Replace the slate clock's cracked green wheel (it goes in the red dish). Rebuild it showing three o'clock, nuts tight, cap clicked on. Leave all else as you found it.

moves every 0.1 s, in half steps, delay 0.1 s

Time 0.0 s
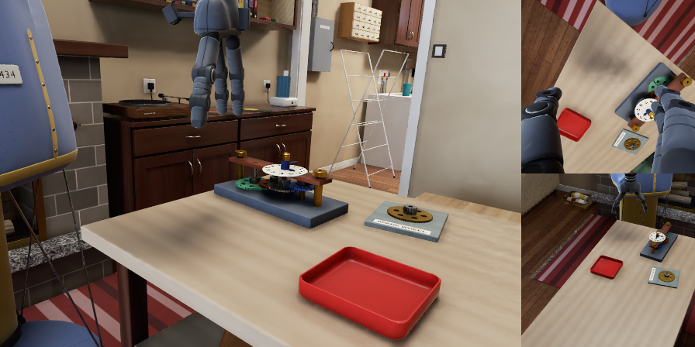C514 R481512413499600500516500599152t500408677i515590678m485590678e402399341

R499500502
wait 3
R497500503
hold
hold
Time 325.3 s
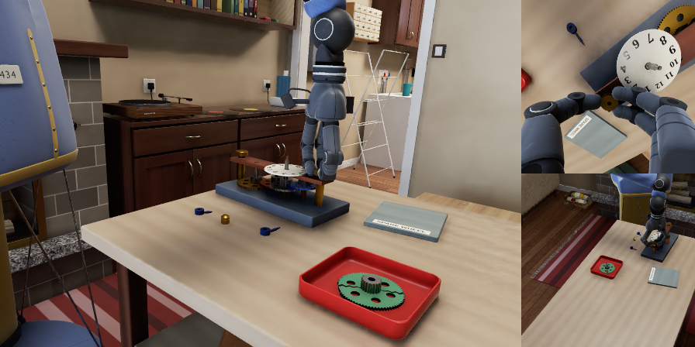C514 R529544434500600500497500600015t500479658i515515660m485518659e449439363

R501500503500594500500
R501498503500592500500e507520498
R501500503500588500500e503504503
R501498503500586500500e502500505
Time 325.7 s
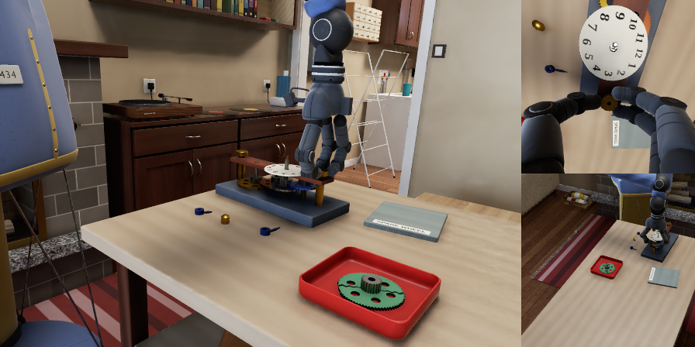C514 R529544434500600500564500577015t500479658i515515660m485518659e450444362

R502498501500584500500e501496504
R500500500502584501500e498486506
R499498502502586501500
R500498500500590500500e504512499
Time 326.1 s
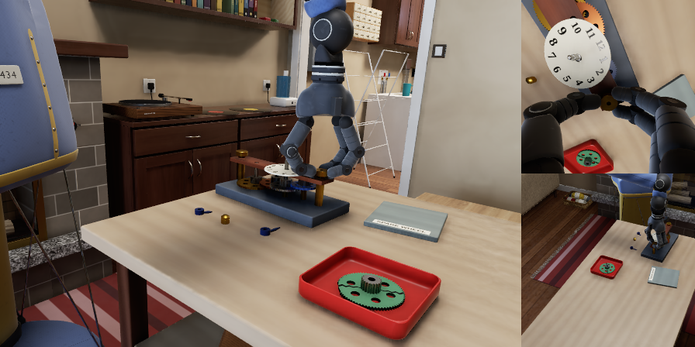C514 R529544435500600500598500522015t500479658i515514660m485518659e450442362

R500500500500580500500
R499498502500546500500
hold
hold
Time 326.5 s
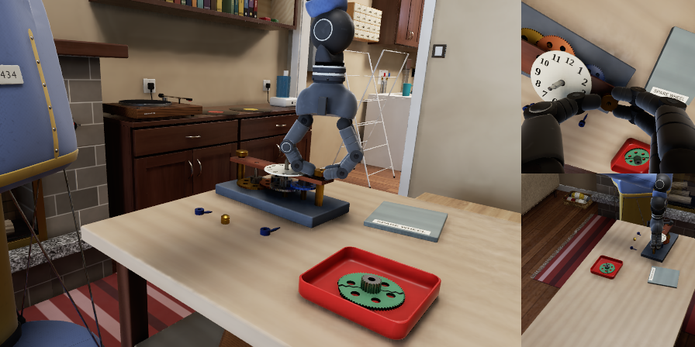C514 R529544435500600500595500468015t500479658i515514660m485518659e450445362

Ri500497498e497486503
R498500499500496500500t500502499i500498499m500498499e495476507
R498498499500486500500t500499500i500501500m500501500e495472509
R498498499500470500500t500498500i500502500m500502500
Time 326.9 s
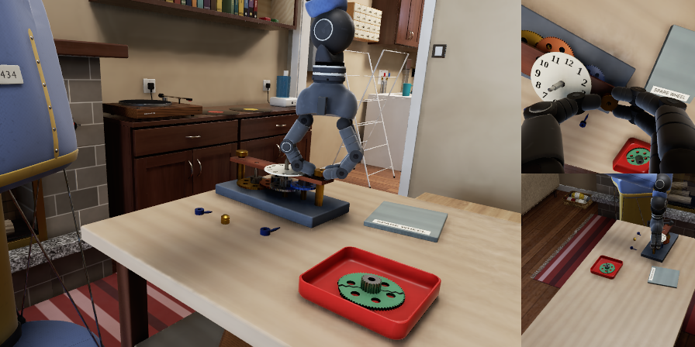C514 R529544435500600500595500468015t500479658i515514660m485518659e450443363

R498500499501442498500t500497500i500503500m500503500
R498500499501418498500t500496500i500503500m500504500
R498500499498408499500t500496500i500507500m500505500
R499500502498408499500i500507499m500503500
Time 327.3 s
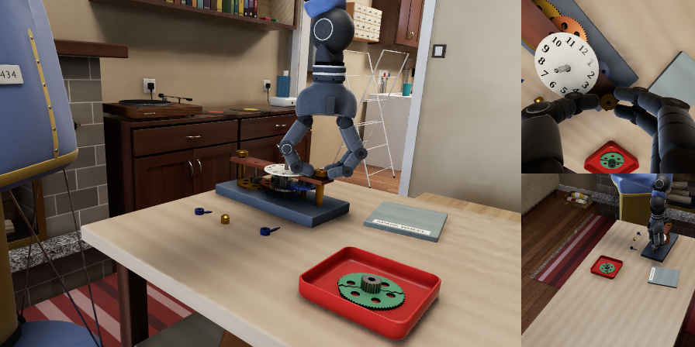C514 R529544434500600501600500501021t500476658i515518660m485520659e449439363

R499500502500406500500t500500501i500506499e496476511
R500500500500404500500i500502500m500500501
R499498502500404500500e497472516
R499500502498404499500t500501500i500499501
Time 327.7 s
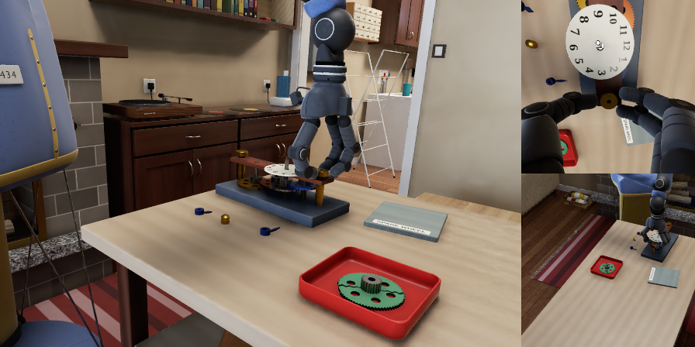C514 R530544434500600500574500567029t500473658i515525660m485524659e448434365

R501500503498404499500i500499500e494470517
R499502502500404500500
R501500503500402500500e493470519
R501500503500402500500
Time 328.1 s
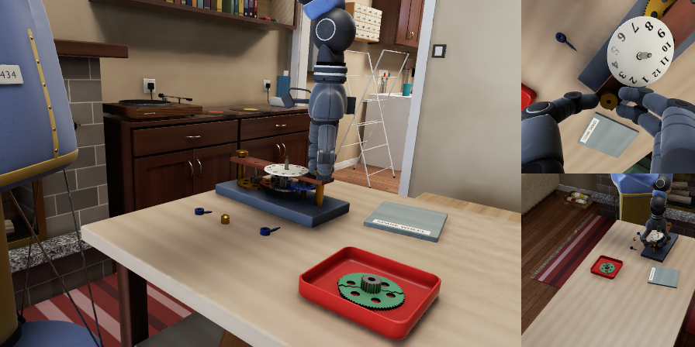C514 R530544434500600500500500600028t500474659i515525660m485524660e447428369

R501498503498404499500
R499498502498404499500e494466523
R499500504500404500500
R498500506500402500500e491466525
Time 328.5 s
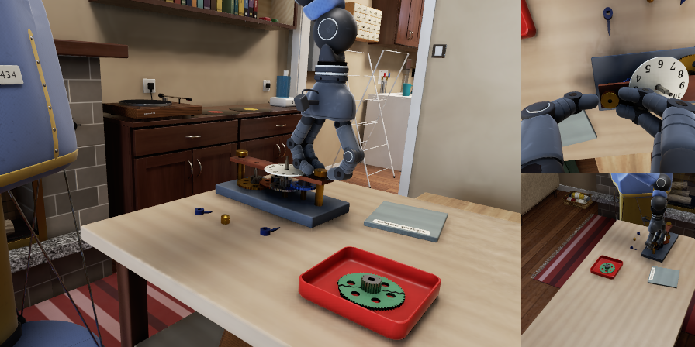C514 R530544434500600499431500573028t500474659i515525660m485524660e446421374

R499502504501400498500
R499498504501400498500e490466528
R499500504500398500500
R499498504498412499500
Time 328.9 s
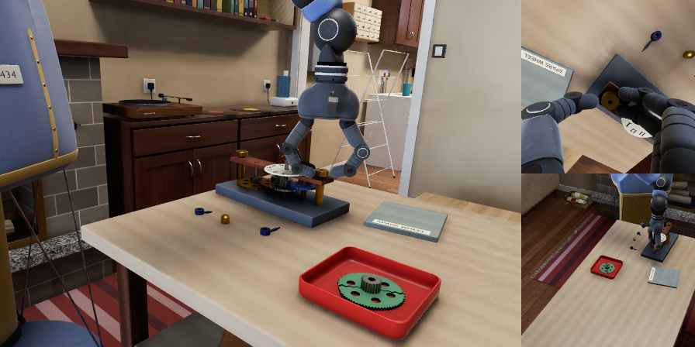C514 R530544434500600500401500514028t500474659i515525660m485524660e444413379

R499500504498452499500
R499500502500486500500
hold
hold
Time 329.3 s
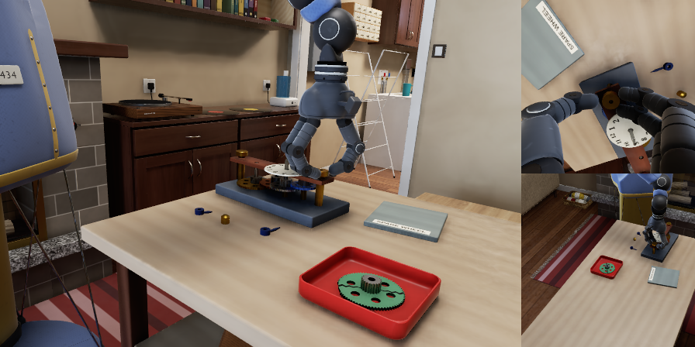C514 R531544435500600500407500463028t500474659i515525660m485524660e443410383

R496500499t500505500i500495500m500495500
Re500508487
R496500499i500495500m500495500
Rt500503500i500495500m500499500
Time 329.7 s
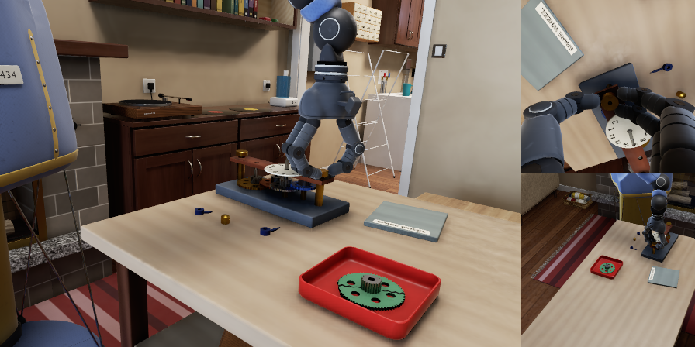C514 R530544434500600500407500464021t500478659i515521660m485521660e442410382

Rt500498500i500495500
R499502502500504500500i500495500
R499502502500522500500t500500499i500500499m500498499
R500500500501544498500t500504499i500499499m500497499
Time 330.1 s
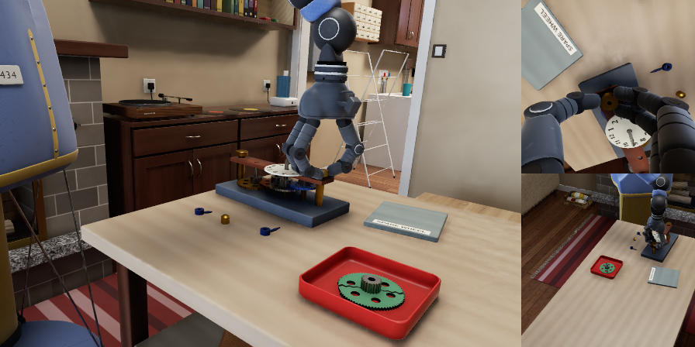C514 R530544434500600500406500465019t500477659i515517660m485520661e443410382

R500500500501570498500t500506498i500498498m500495498
R497500501500588500500
R497502501499596502500i500497499
R497500501499598502500t500504498i500497499m500494497e511532481
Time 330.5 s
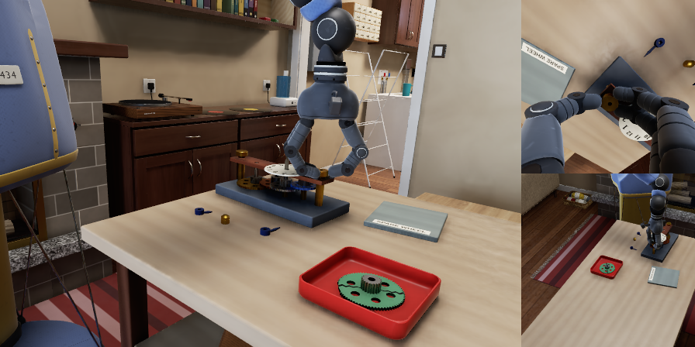C514 R530544433500600500401500514016t500479658i515516659m485520661e444416376

R497500501500598500500
R499500502500596500500
R500500500500596500500e507528486
R500500500500598500500
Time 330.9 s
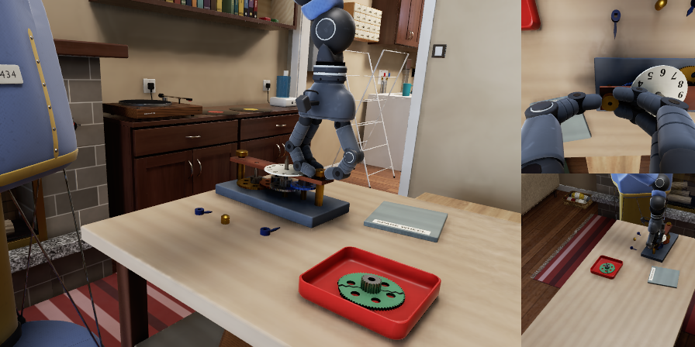C514 R530544433500600500437500578016t500480658i515516660m485520660e446424370

R500500500500598500500
R500500500500598500500e508528488
R500500500500596500500
R500500500500596500500
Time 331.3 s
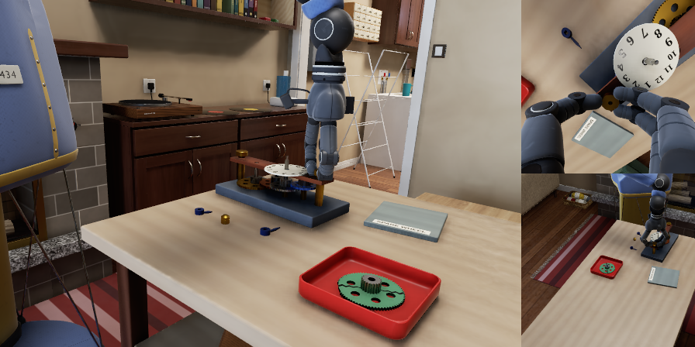C514 R529544433500600500508500600016t500480658i515517660m485519660e447430367

R498502499502598501500e506528489
R500500500502598501500
R500500500500596500500
R500500500500590500500e506520496
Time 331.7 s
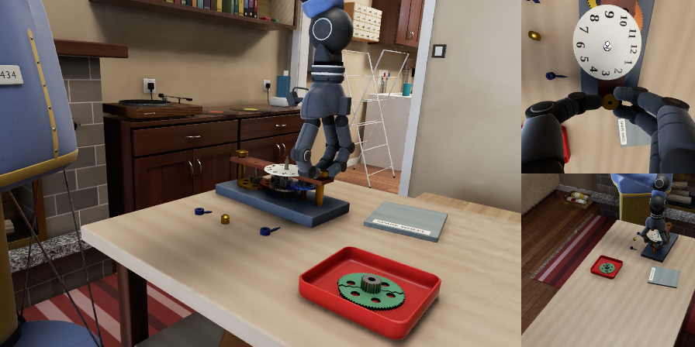C514 R529544434500600500574500568016t500480658i515517660m485519660e448437364

R501500498500558500500
hold
hold
hold
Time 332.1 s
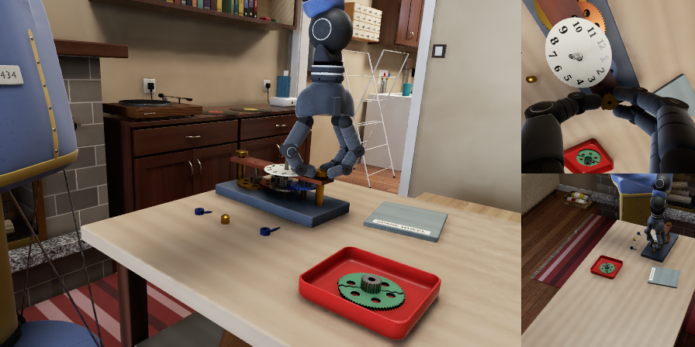C514 R529544434500600500595500530016t500479658i515517660m485518660e449440363

R499500497502524501500t500505498i500495498e497482508
R499500497502544501500t500506497i500495497m500494498e493466513
R501500498500532500500
hold
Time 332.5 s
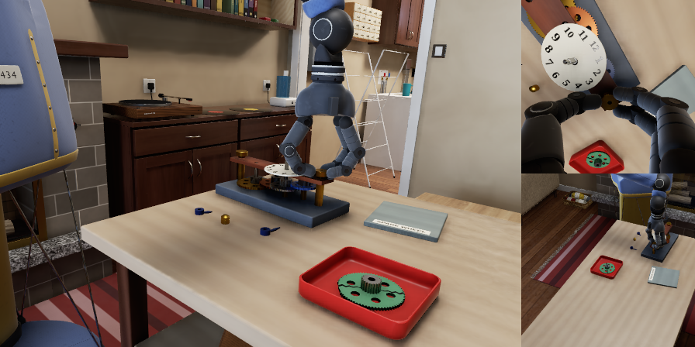C514 R529544434500600500599500514015t500480658i515516660m485518660e448436364

Ri500495497
R499500496
R499500496500504500500e499492504
R499500497500524500500e495478509
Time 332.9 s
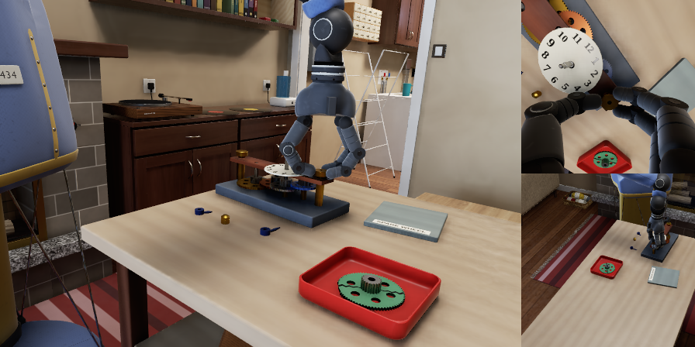C514 R529544434500600500600500510015t500479658i515516659m485518660e448435365

R499500497500540500500e495480507
R499500496500530500500
R499500496
hold
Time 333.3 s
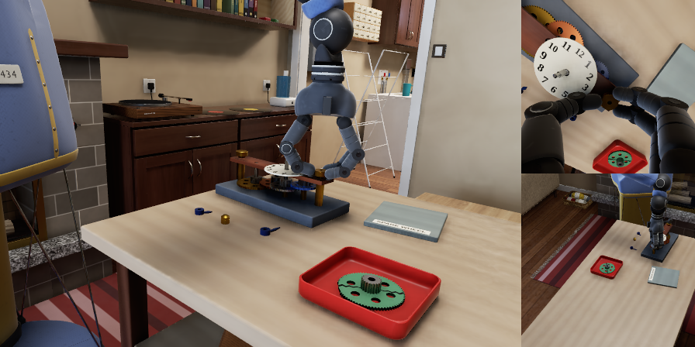C514 R529544434500600500600500490015t500479658i515516659m485518660e448432366

hold
R499500496501526498500
R499500497501544498500
R499500496502532501500e501506498
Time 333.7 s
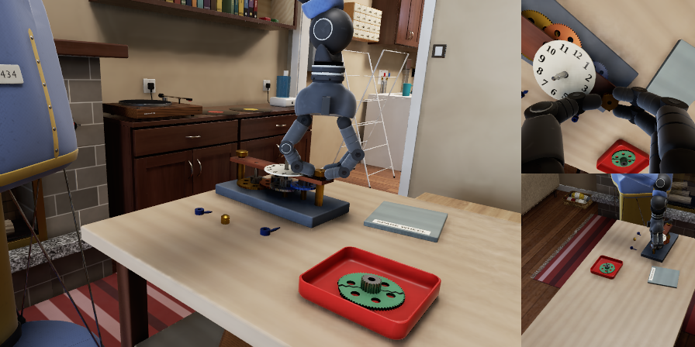C514 R529544434500600500598500482015t500479658i515516659m485518660e448433366

hold
hold
hold
R499500497
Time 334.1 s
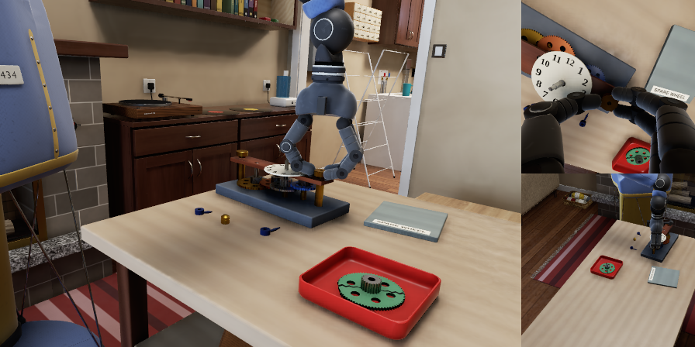C514 R529544434500600500595500469016t500479658i515515659m485519660e448434365

hold
Rt500506497i500498499m500494497
Rt500503499i500499500m500497499
R500500500500498500500t500499500i500501500m500501500
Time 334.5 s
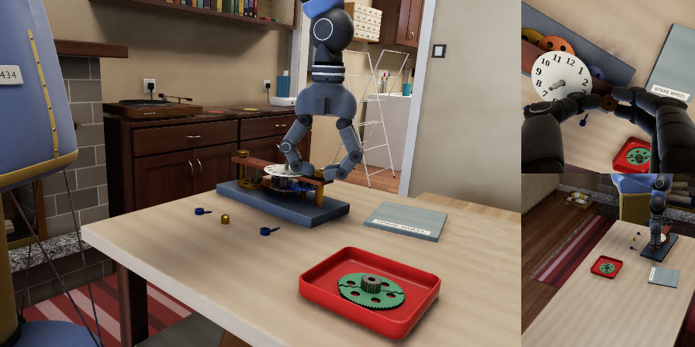C514 R529544434500600500595500468016t500479658i515515659m485519660e448434365

R500500500500488500500t500498500i500502500m500502500
R499500502500476500500t500497500i500504500m500503500
R499500502498450499500t500496500i500505500m500504500
R498500499498424499500e496476511
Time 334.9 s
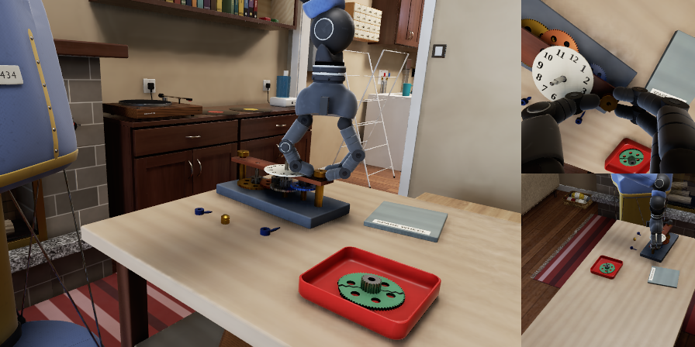C514 R529544434500600500598500482022t500475659i515517659m485522660e448434365

R497500501500412500500i500503500
R497500501500410500500t500501500i500504500e493472514
R500502500500410500500t500501500
R500500500500410500500i500503501e494472517
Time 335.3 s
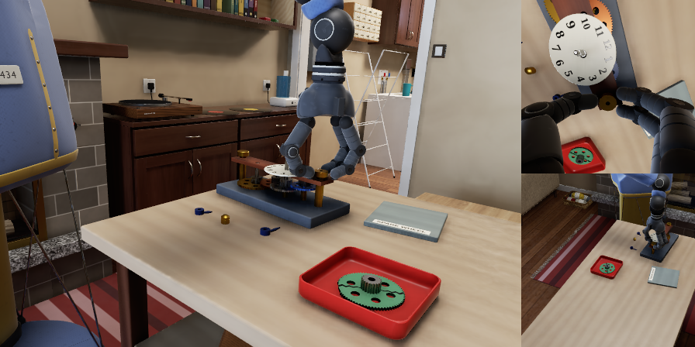C514 R529544433500600500588500547027t500474658i515522659m485524660e446428368

R499500502500410500500
R499498502500414500500e495470521
R499500502500442500500
hold
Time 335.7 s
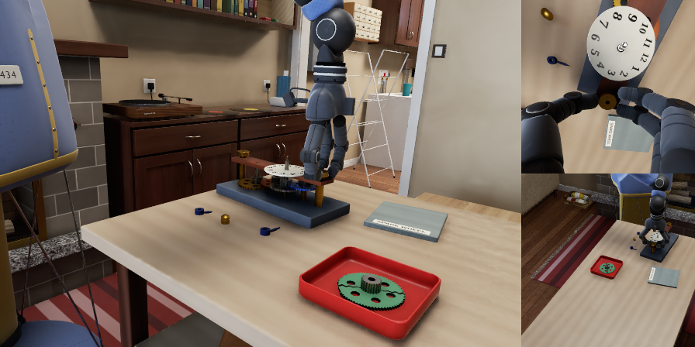C514 R530544433499600500541500591028t500474659i515524660m485524660e445422372

R497502501498496499500t500501500
hold
Rt500503500i500497500m500497500
R497500503t500501500i500495500m500495500
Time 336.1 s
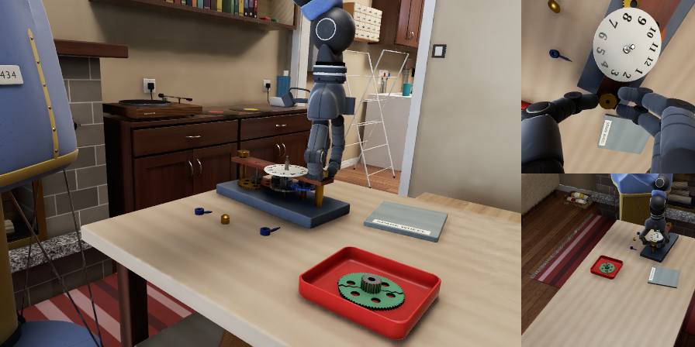C514 R529544433500600500536500593027t500474659i515524660m485524660e445420373

R495500502i500495500m500495500
R495500502i500495500m500495500
Ri500495500m500495500
Ri500495500m500499500
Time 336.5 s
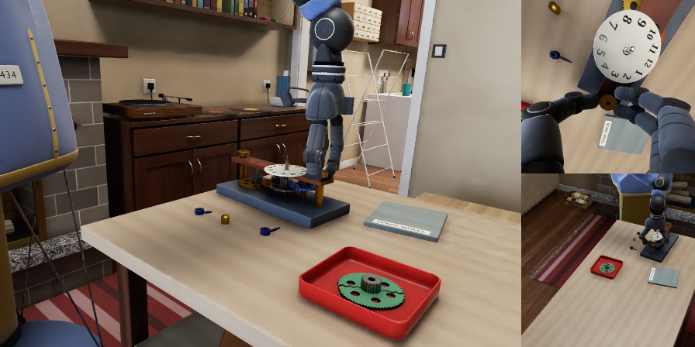C514 R529544433500600500537500593021t500475659i515518660m485519661e445420372

R497500501500502500500i500495500
R497502501500518500500t500503499i500499499m500498499
R497502501500540500500t500505498i500499498m500496498
R497502501500562500500t500505498i500498498m500495498e505520487
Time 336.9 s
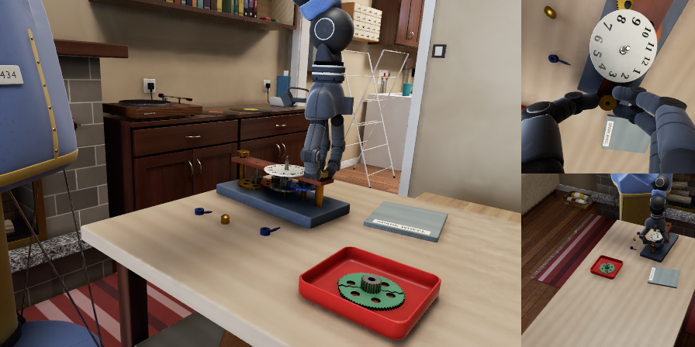C514 R529544433499600500546501589019t500476659i515515660m485519661e445421372

R497500501501576498500t500505498m500494497
R497500503500582500500i500498499m500494497
R497500503500582500500i500498499e507524487
R497500501500556500500m500493497
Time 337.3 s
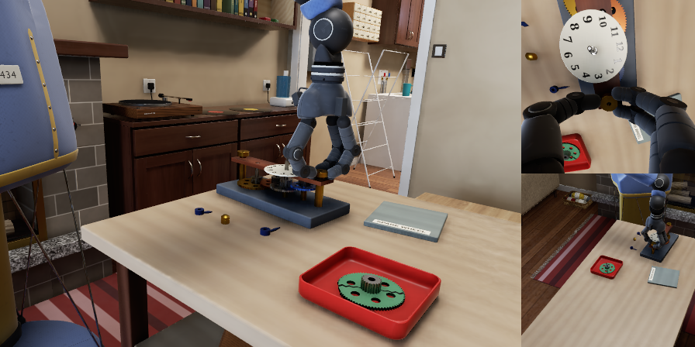C514 R529544433500600500583500556016t500478658i515514659m485518661e446427368

R497500501500522500500t500503499
Rt500503499
Rm500491496
R496500499500500500500
R496500499500518500500t500505497i500499499m500489495
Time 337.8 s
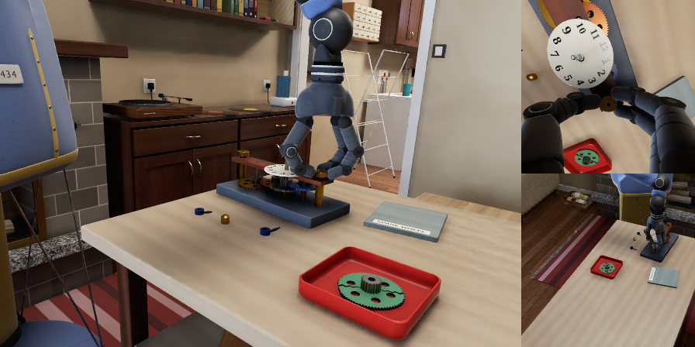C514 R529544434500600500594500533016t500478658i515513659m485520661e446429367

R498500499500540500500
R496500499500534500500t500507497i500497499m500487494
R496500499i500497500
Rt500506498
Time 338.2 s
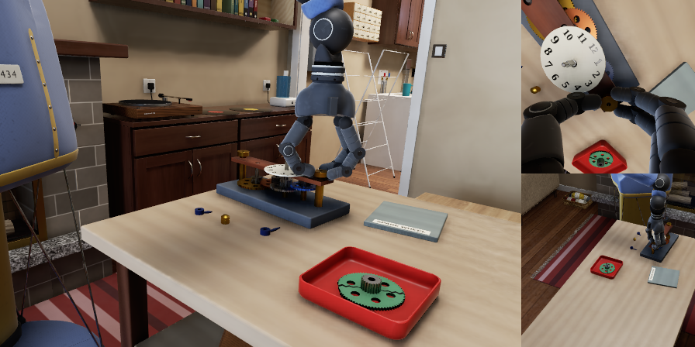C514 R529544434500600500599500514015t500479657i515513658m485520661e447431366

hold
Rt500505498m500489495
Rt500502499i500499499m500495498
Rt500499500i500501500m500501500
Rt500498500i500502500m500502500
Rt500497500i500503500m500502500
Rt500496500i500504500m500503500
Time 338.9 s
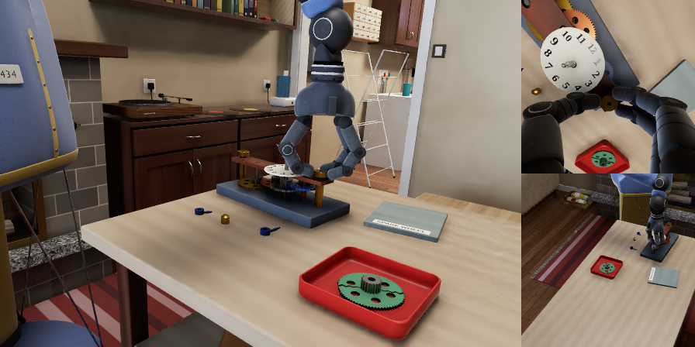C514 R529544434500600500599500513018t500478658i515515660m485522661e447431366

Ri500508500m500504499
Ri500509500m500502499
hold
Ri500502500
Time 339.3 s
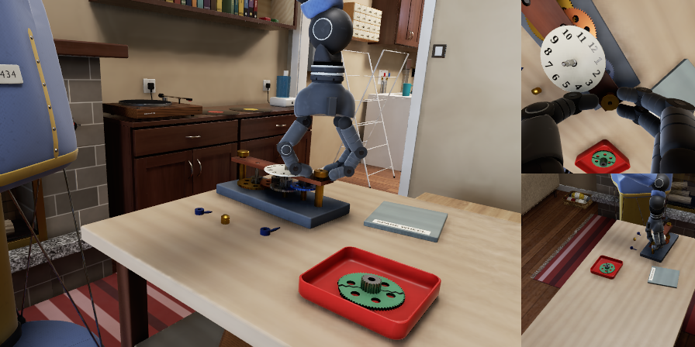C514 R528544433500600500599500513028t500474658i515524660m485525661e447431366

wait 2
Rm500499500
R499494502
R497484501e496488505
R497472503e492478506
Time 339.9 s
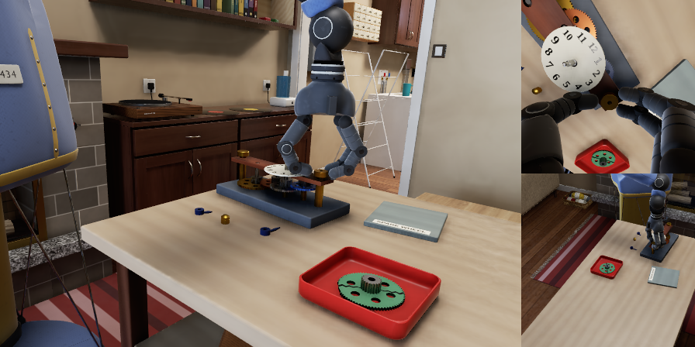C514 R529543433500600500599500513028t500474658i515525660m485524660e447431366

R497462503500496500500
R485462501500470500500
R470472500500438500500e478464496
R462482499498416499500e474460495
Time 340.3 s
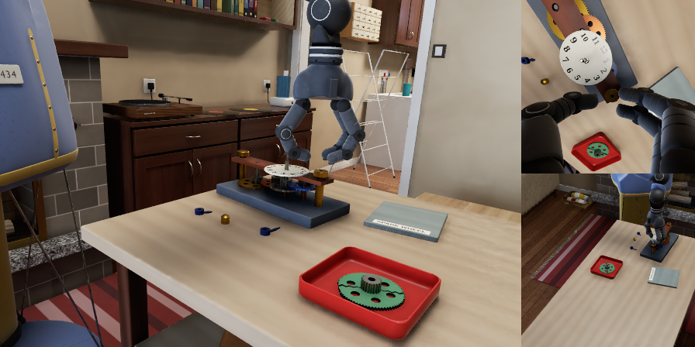C514 R526536433500600500596500529028t500474658i515525660m485524660e444425366

R457492502498404499500e474462495
R455498501500400500500e475466493
R455502501499400502500e475468493
R456506499499402502500e476470496
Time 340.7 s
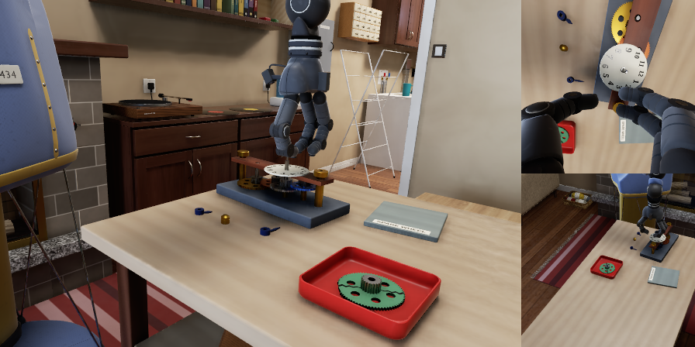C514 R517534433500600500551500586028t500474658i515525660m485524660e438417364

R458506500500402500500e476470496
R455506501500400500500e476470496
R455508501500400500500e477472498
R456512499500400500500e475472498
